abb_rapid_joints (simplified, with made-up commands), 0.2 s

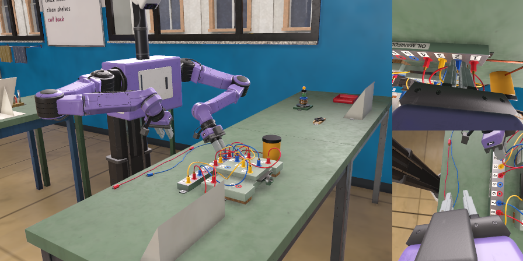R joints 76 76 98 135 -42 -80 -37, 322 -135 169, -22 56 -80, 93 36 0, 27. L joints 70 42 80 128 -125 -96 120, 443 79 49, 60 -5 -80, 8 100 0, 12. Torso joints 832. Base. Camera 1365 -1105 605, -64 71 -29, 75 66 -3
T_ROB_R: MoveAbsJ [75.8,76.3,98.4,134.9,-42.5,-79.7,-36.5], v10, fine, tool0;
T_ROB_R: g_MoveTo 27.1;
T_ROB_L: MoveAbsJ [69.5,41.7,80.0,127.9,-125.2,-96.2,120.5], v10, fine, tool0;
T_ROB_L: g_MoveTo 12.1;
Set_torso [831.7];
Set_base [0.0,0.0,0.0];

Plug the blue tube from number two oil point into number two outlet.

T_ROB_R: MoveAbsJ [75.8,76.3,98.4,135.0,-42.6,-79.6,-36.5], v10, fine, tool0;
T_ROB_L: MoveAbsJ [69.6,41.6,80.0,127.8,-124.9,-96.2,120.4], v10, fine, tool0;
T_ROB_L: g_MoveTo 0.0;
Set_base [-0.1,0.0,0.0];
